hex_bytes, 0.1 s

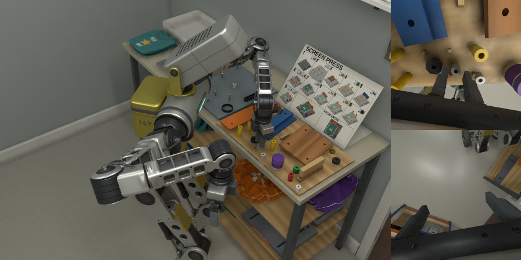R 61 961 753, 0 100 0, 28 0 96, 110. L 261 1202 1277, 0 100 1, 32 1 -95, 28. Base. Camera 2051, 0 66 75, 100 1 0

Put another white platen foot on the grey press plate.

80080080080080080000080080984B800800800BE5800800800
